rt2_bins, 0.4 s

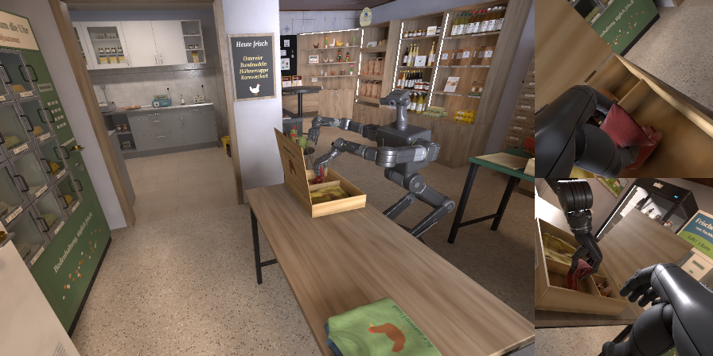R 479 -337 1003, 30 43 -85, 48 70 53, 62, tips 15 8 124, 21 85 125, 4 85 125, -12 86 121, -28 88 109. L 578 -75 883, 11 -3 -99, -96 27 -11, 12, tips 16 -32 124, 21 -58 125, 4 -60 125, -12 -55 122, -28 -56 109. Base. Camera 1287 1253 1543, -24 -88 -42, -96 29 -6

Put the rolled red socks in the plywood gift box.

0 128 128 128 128 128 128 90 128 128 128 128 128 128 128 128 128 128 128 128 128 128 128 122 128 122 130 134 128 255 128 128 128 128 128 128 128 128 128 128 128 128 128 128 128 128 128 128
